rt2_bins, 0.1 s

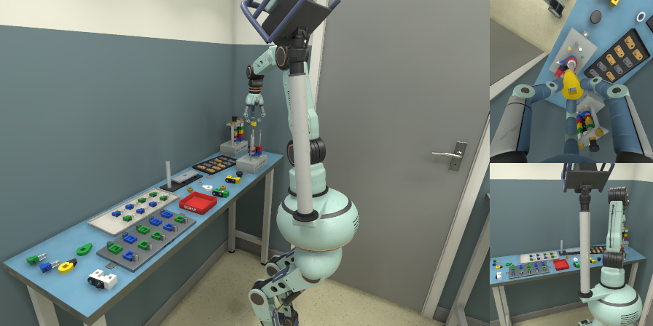R 328 -262 263, 0 -1 -100, 100 5 0, 30, tips 0 -22 146, 21 12 146, -20 11 146. Base. Camera -302 1072 597, 42 -83 -36, -89 -46 3

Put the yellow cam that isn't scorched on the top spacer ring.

0 128 128 127 128 128 128 228 128 128 128 128 128 128 128 128 128 128 128 128
